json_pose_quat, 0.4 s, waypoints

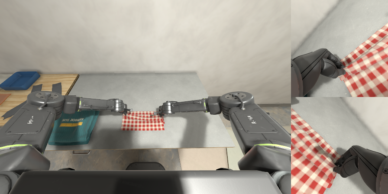R 484 -119 847, -21 0 -98, 98 6 -21, 0, tips 14 28 104, 18 39 104, 3 38 106, -11 39 102, -23 39 92. L 496 155 854, -22 -1 -98, -98 -3 22, 0, tips 13 -30 105, 18 -41 105, 5 -40 105, -10 -38 102, -23 -40 92. Base. Head 0 52. Camera 130 0 1531, 61 0 -79, 0 -100 0
{"right": {"position": [0.484, -0.119, 0.847], "rotation": [0.076, -0.681, -0.725, 0.075], "gripper": 0.000, "thumb": [0.014, 0.028, 0.104], "index": [0.018, 0.039, 0.104], "middle": [0.003, 0.038, 0.106], "ring": [-0.011, 0.039, 0.102], "little": [-0.023, 0.039, 0.092]}, "left": {"position": [0.496, 0.155, 0.854], "rotation": [0.079, 0.714, -0.692, -0.075], "gripper": 0.000, "thumb": [0.013, -0.030, 0.105], "index": [0.018, -0.041, 0.105], "middle": [0.005, -0.040, 0.105], "ring": [-0.010, -0.038, 0.102], "little": [-0.023, -0.040, 0.092]}, "base": [0.000, 0.000, 0.000], "head": [0.000, 0.906]}

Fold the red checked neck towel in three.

{"right": {"position": [0.487, -0.119, 0.840], "rotation": [0.061, -0.685, -0.723, 0.060], "thumb": [0.017, 0.060, 0.088], "index": [0.015, 0.022, 0.095], "middle": [0.004, 0.029, 0.100], "little": [-0.023, 0.040, 0.092]}, "left": {"position": [0.500, 0.156, 0.845], "rotation": [0.064, 0.714, -0.695, -0.060], "thumb": [0.018, -0.066, 0.085], "index": [0.015, -0.022, 0.095], "middle": [0.004, -0.032, 0.100]}}
